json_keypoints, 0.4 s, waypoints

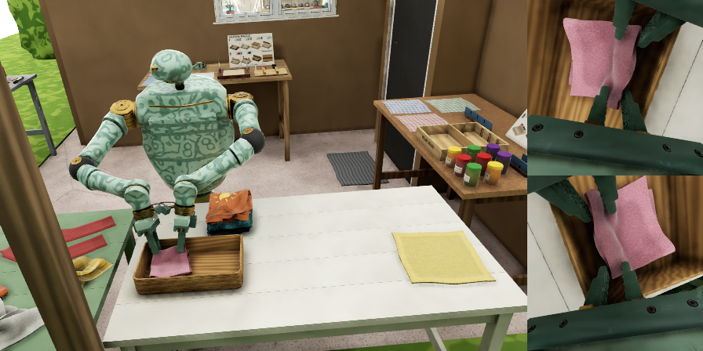R 580 -91 862, 28 18 -94, 96 -7 28, 21. L 582 -5 866, 28 -19 -94, -96 -1 -28, 21. Base. Camera 1706 243 1736, -88 4 -48, 7 100 -5
{"right": {"points": [545.5, -112.6, 975.1, 560.0, -89.9, 856.4, 599.2, -92.7, 867.8]}, "left": {"points": [548.7, 17.6, 978.6, 562.2, -5.5, 859.9, 601.5, -5.2, 871.4]}, "base": [0.0, 0.0, 0.000]}

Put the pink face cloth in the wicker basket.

{"right": {"points": [520.1, -113.2, 1051.9, 530.6, -89.9, 932.8, 570.2, -92.5, 942.9]}, "left": {"points": [521.8, 17.0, 1053.8, 531.9, -5.8, 934.7, 571.5, -5.6, 945.0]}, "base": [0.0, -0.2, 0.000]}
